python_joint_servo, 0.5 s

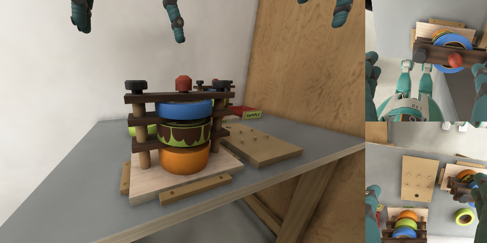R joints 45 106 14 118 -54 112 131, 311 -355 1126, -1 3 -100, -13 99 3, 126, tips 0 -75 146, 12 74 147, -12 74 147. L joints 132 31 -74 82 -67 97 -9, 434 -70 1093, 0 0 -100, 0 -100 0, 126, tips 0 75 145, 12 -74 147, -12 -74 147. Torso joints 431. Base. Head -25 18. Camera 188 -39 1010, 86 -39 -32, -42 -91 0
right.servo_j([0.787, 1.854, 0.242, 2.067, -0.944, 1.960, 2.281])
right.gripper.move(0.126)
right.move_thumb(0.000, -0.075, 0.146)
right.move_index(0.012, 0.074, 0.147)
right.move_middle(-0.012, 0.074, 0.147)
left.servo_j([2.297, 0.546, -1.294, 1.424, -1.171, 1.694, -0.150])
left.gripper.move(0.126)
left.move_thumb(0.000, 0.075, 0.145)
left.move_index(0.012, -0.074, 0.147)
left.move_middle(-0.012, -0.074, 0.147)
torso.move(0.431)
base.move(0.000, 0.000, 0.000)
head.move(-0.428, 0.323)

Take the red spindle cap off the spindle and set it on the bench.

right.servo_j([1.082, 1.844, -0.107, 2.032, -0.937, 1.881, 1.936])
left.servo_j([2.293, 0.545, -1.295, 1.425, -1.172, 1.692, -0.151])
